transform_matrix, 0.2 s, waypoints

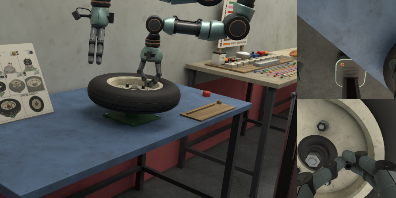R 462 -259 160, 0 0 -100, -96 29 0, 0, tips 0 -10 144, 12 2 144, -12 13 147. L 637 90 315, 0 0 -100, 0 -100 0, 126, tips 0 75 145, 12 -74 147, -12 -74 147. Base. Camera 506 1303 528, -3 -96 -27, -100 1 9
right matrix: -0.294 -0.956 0.002 0.462 -0.956 0.294 0.003 -0.259 -0.003 -0.001 -1.000 0.160; gripper: 0.000; thumb: 0.000 -0.010 0.144; index: 0.012 0.002 0.144; middle: -0.012 0.013 0.147
left matrix: 1.000 0.001 -0.002 0.637 0.001 -1.000 0.001 0.090 -0.002 -0.001 -1.000 0.315; gripper: 0.126; thumb: 0.000 0.075 0.145; index: 0.012 -0.074 0.147; middle: -0.012 -0.074 0.147
base: 0.000 0.000 0.000

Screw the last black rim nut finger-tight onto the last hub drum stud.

right matrix: -0.302 -0.953 -0.016 0.463 -0.953 0.302 0.002 -0.260 0.003 0.016 -1.000 0.159; thumb: 0.000 -0.004 0.142; index: 0.012 0.001 0.143; middle: -0.012 0.003 0.143
left matrix: 1.000 0.001 -0.003 0.637 0.001 -1.000 0.000 0.090 -0.003 0.000 -1.000 0.314
